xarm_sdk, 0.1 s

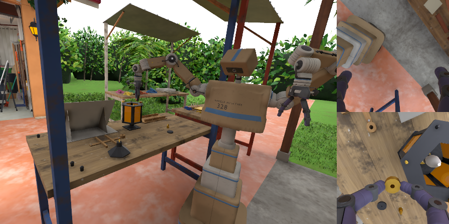R 216 -705 287, -1 1 -100, -64 -77 0, 20, tips 0 -19 146, 0 17 146. L 315 283 359, 0 0 -100, 82 57 0, 126, tips 0 75 146, 0 -74 147. Base. Camera 1226 105 515, -86 -44 -24, -47 88 9
right.set_servo_cartesian([216.1, -705.0, 287.1, -179.9, 0.6, -39.6])
right.set_gripper_position(132)
right.move_thumb(0.0, -18.9, 145.5)
right.move_index(0.0, 17.2, 146.2)
left.set_servo_cartesian([315.2, 283.4, 359.2, 179.9, 0.1, 125.0])
left.set_gripper_position(850)
left.move_thumb(0.0, 75.0, 146.2)
left.move_index(0.0, -74.0, 146.6)
base.move(0.0, 0.0, 0.0)

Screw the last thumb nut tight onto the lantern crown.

right.set_servo_cartesian([209.0, -730.1, 286.2, -180.2, 0.3, -36.1])
right.set_gripper_position(31)
right.move_thumb(0.0, -6.9, 141.3)
right.move_index(0.0, -1.1, 139.2)
left.set_servo_cartesian([315.0, 283.5, 359.3, 179.9, 0.1, 125.0])
left.move_thumb(0.0, 75.0, 146.1)
base.move(-0.1, 0.1, 0.0)
